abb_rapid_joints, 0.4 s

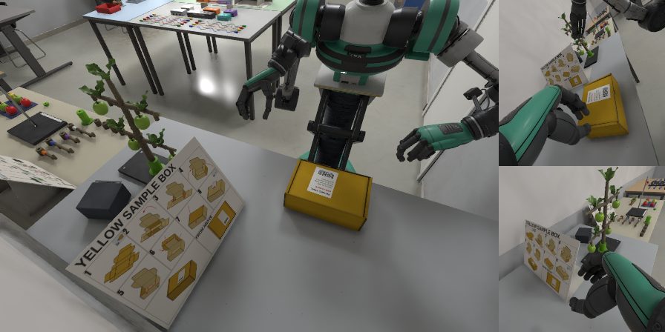R joints 39 1 -11 123 152 110 -101, 545 -221 1081, 63 20 -75, 28 -96 -2, 42, tips 15 19 124, 21 75 125, 4 75 125, -12 75 121, -28 78 109. L joints 43 60 -25 105 105 -70 -44, 485 204 1000, 9 -25 -96, -32 91 -26, 12, tips 15 -33 124, 24 -61 125, 7 -61 125, -10 -40 66, -22 -39 60. Torso joints 251. Base. Camera 1056 9 1497, -59 -30 -75, -40 92 -6
T_ROB_R: MoveAbsJ [38.6,0.6,-10.7,123.4,151.7,110.4,-101.4], vmax, fine, tool0;
T_ROB_R: g_MoveTo 41.5;
T_ROB_R: Set_thumb [15.0,18.7,124.3];
T_ROB_R: Set_index [20.8,75.4,125.2];
T_ROB_R: Set_middle [4.2,75.0,125.1];
T_ROB_R: Set_ring [-12.0,75.4,121.4];
T_ROB_R: Set_little [-27.9,77.6,109.0];
T_ROB_L: MoveAbsJ [43.0,60.4,-25.1,104.8,105.3,-70.4,-43.5], vmax, fine, tool0;
T_ROB_L: g_MoveTo 12.3;
T_ROB_L: Set_thumb [14.9,-33.3,124.3];
T_ROB_L: Set_index [24.0,-60.7,125.4];
T_ROB_L: Set_middle [6.7,-60.6,125.0];
T_ROB_L: Set_ring [-9.6,-40.2,66.3];
T_ROB_L: Set_little [-21.7,-39.1,60.0];
Set_torso [251.5];
Set_base [0.0,0.0,0.0];

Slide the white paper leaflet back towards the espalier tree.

T_ROB_R: MoveAbsJ [30.4,2.2,-10.7,127.3,153.1,98.2,-97.3], vmax, fine, tool0;
T_ROB_R: Set_thumb [15.0,18.9,124.3];
T_ROB_R: Set_index [20.7,75.7,125.2];
T_ROB_R: Set_middle [4.4,74.6,125.1];
T_ROB_R: Set_ring [-12.0,75.3,121.3];
T_ROB_R: Set_little [-27.8,77.5,109.0];
T_ROB_L: Set_thumb [15.0,-33.6,124.5];
T_ROB_L: Set_index [24.0,-60.8,125.5];
T_ROB_L: Set_middle [6.7,-60.7,125.0];
T_ROB_L: Set_ring [-9.7,-40.2,66.3];
T_ROB_L: Set_little [-21.5,-39.1,60.1];
